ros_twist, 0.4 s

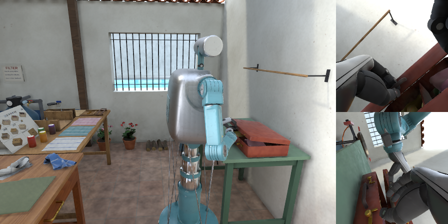R 314 60 119, 60 45 -66, -1 83 56, 26, tips 15 27 124, 21 67 125, 4 67 125. L 381 191 145, 78 0 -62, -62 0 -78, 0, tips 15 -43 123, 21 -52 124, 5 -50 124. Base. Camera -255 -1202 682, 8 96 -27, 100 -8 0

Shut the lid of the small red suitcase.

right_twist: {linear: {x: 0.000, y: 0.000, z: 0.000}, angular: {x: 0.00, y: 0.00, z: 0.00}}
right_gripper: {position: 0.026}
right_thumb: {thumb_x: 0.000, thumb_y: 0.000, thumb_z: 0.000}
right_index: {index_x: 0.000, index_y: 0.000, index_z: 0.000}
right_middle: {middle_x: 0.000, middle_y: 0.000, middle_z: 0.000}
left_twist: {linear: {x: -0.001, y: 0.001, z: -0.006}, angular: {x: 0.01, y: -0.01, z: 0.01}}
left_gripper: {position: 0.000}
left_thumb: {thumb_x: 0.000, thumb_y: 0.000, thumb_z: 0.000}
left_index: {index_x: 0.000, index_y: 0.000, index_z: 0.000}
left_middle: {middle_x: 0.000, middle_y: 0.000, middle_z: 0.000}
cmd_vel: {linear: {x: 0.000, y: 0.000}, angular: {z: 0.000}}
